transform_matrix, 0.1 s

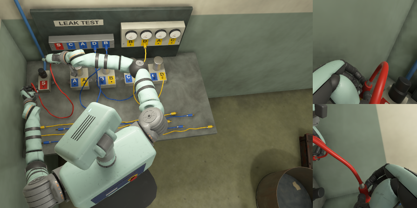R 644 -25 250, 59 10 -80, 39 84 38, 0, tips 15 27 90, 15 49 91, 5 29 65. L 643 113 90, 55 -68 -47, -77 -64 3, 0, tips 12 -27 90, 16 -47 93, 5 -28 69. Base. Camera -164 57 1340, 27 -34 -90, -57 -81 14
right matrix: -0.709 0.386 0.590 0.644 0.536 0.839 0.095 -0.025 -0.458 0.384 -0.802 0.250; gripper: 0.000; thumb: 0.015 0.027 0.090; index: 0.015 0.049 0.091; middle: 0.005 0.029 0.065
left matrix: 0.327 -0.765 0.555 0.643 -0.344 -0.643 -0.684 0.113 0.880 0.032 -0.474 0.090; gripper: 0.000; thumb: 0.012 -0.027 0.090; index: 0.016 -0.047 0.093; middle: 0.005 -0.028 0.069
base: 0.000 0.000 0.000

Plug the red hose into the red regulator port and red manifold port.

right matrix: -0.708 0.386 0.591 0.641 0.537 0.838 0.096 -0.027 -0.458 0.385 -0.801 0.252; thumb: 0.016 0.037 0.085; index: 0.017 0.039 0.085
left matrix: 0.327 -0.765 0.555 0.641 -0.346 -0.643 -0.683 0.111 0.879 0.031 -0.475 0.092; thumb: 0.018 -0.049 0.077; index: 0.021 -0.026 0.076
